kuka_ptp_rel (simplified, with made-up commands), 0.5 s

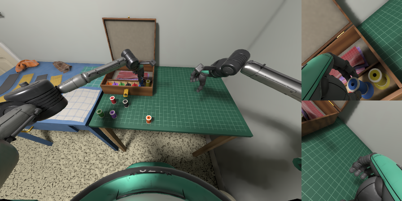R joints 56 67 -56 117 53 -65 42, 504 -239 174, 1 0 -100, 99 14 1, 60, tips 15 9 124, 21 84 125, 4 85 126, -13 85 122, -28 87 110. L joints 71 25 -74 76 42 -64 49, 629 66 112, -1 -1 -100, -100 9 1, 22, tips 15 -26 124, 25 -62 126, 7 -63 125, -10 -43 56, -22 -42 51. Torso joints 299. Base. Head 0 48. Camera 109 0 547, 61 0 -79, 0 -100 0

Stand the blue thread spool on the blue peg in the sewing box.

R: GRIP(60.1)
L: PTP_REL {A1 -0.80, A2 -0.27, A3 -0.21, A4 -0.67, A5 -0.68, A6 0.93, A7 0.14}
L: GRIP(6.8)
L: SET_thumb({thumb_x -1.8, thumb_y 0.4, thumb_z 0.3})
